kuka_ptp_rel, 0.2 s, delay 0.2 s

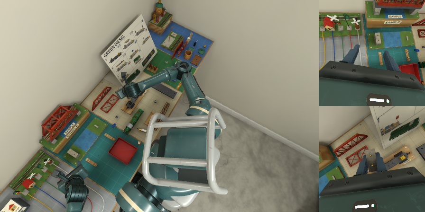R joints 78 40 -81 114 -132 91 83, 516 -159 131, 55 -12 -83, -21 -98 0, 23. L joints 49 96 -57 144 -126 55 54, 388 309 149, 64 -8 -76, -14 -99 -1, 70. Torso joints 416. Base. Camera 93 166 1057, 19 -39 -90, -77 -63 11

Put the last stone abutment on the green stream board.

R: PTP_REL {A1 -0.94, A2 -6.57, A3 -1.15, A4 -3.81, A5 -1.69, A6 -1.03, A7 -0.72}
R: GRIP(15.7)
L: PTP_REL {A1 0.01, A2 -0.02, A3 0.02, A4 0.03, A5 -0.02, A6 0.06, A7 0.03}
